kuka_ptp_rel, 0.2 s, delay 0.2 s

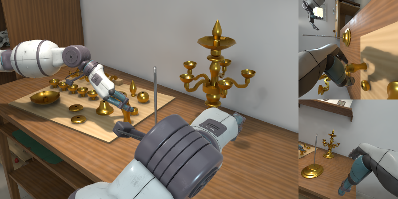R joints 28 44 34 112 85 -79 -9, 602 -497 277, 29 43 -86, 88 23 41, 119, tips 21 -14 152, 30 130 154, 6 130 155. L joints 64 51 -49 108 78 -42 -81, 748 142 92, 72 -14 -67, 21 98 2, 39, tips 22 -17 153, 21 -99 155, 9 -54 94. Torso joints 470. Base. Camera 236 -939 664, 44 79 -42, 86 -50 -3

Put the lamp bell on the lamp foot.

L: PTP_REL {A1 0.05, A2 -0.06, A3 -0.01, A4 -0.03, A5 -0.03, A6 -0.05, A7 0.04}
L: GRIP(38.7)
